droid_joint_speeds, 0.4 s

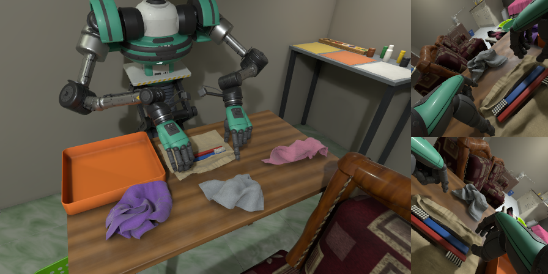R joints 43 33 -40 104 24 -70 37, 583 -121 41, 9 6 -99, 99 14 10, 27, tips 15 26 125, 21 68 126, 4 68 126, -12 68 122, -27 70 109. L joints 59 33 -61 100 30 -67 48, 584 54 40, 7 -7 -100, -98 21 -8, 69, tips 15 10 124, 15 -104 124, 6 -43 74, -10 -40 67, -21 -39 60. Torso joints 199. Base. Camera 1140 -333 541, -73 38 -56, 46 89 1

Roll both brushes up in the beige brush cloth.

[0.01, -0.01, -0.01, -0.02, 0.01, -0.04, -0.01, 0.69, 0.001, -0.003, 0.000, 0.000, 0.003, 0.000, 0.000, 0.002, 0.000, 0.000, 0.003, 0.000, -0.001, 0.005, 0.000, 0.00, -0.01, -0.01, -0.01, -0.02, -0.04, 0.02, 0.39, 0.000, -0.015, 0.004, 0.000, 0.022, 0.004, 0.000, 0.001, -0.003, 0.001, -0.002, -0.003, 0.000, -0.001, -0.003, 0.000, 0.000, 0.000, 0.000]
